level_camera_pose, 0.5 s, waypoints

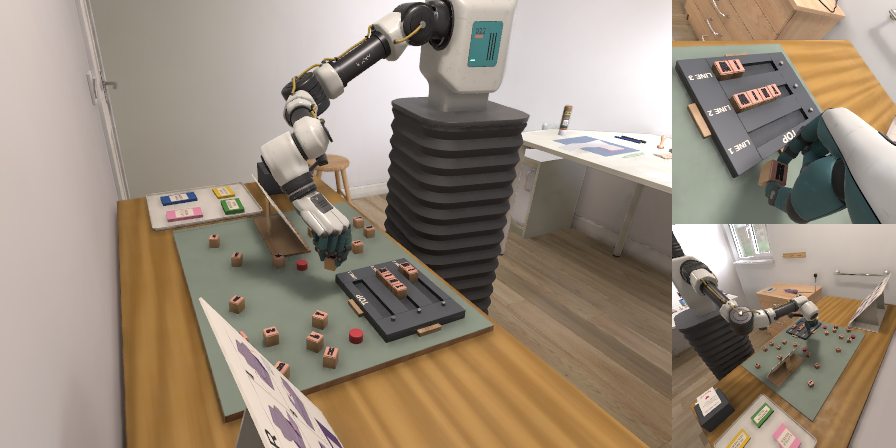R -4 446 761, -1 100 1, 83 1 -56, 8, tips 16 31 124, 16 65 125, 7 44 65, -10 41 57, -21 40 52. Base. Camera 534, 1 44 90, 100 -2 0
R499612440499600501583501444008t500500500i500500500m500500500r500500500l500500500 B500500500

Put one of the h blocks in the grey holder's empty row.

R503611439500600500541500409000t501512496i502489497m500501498r499501499
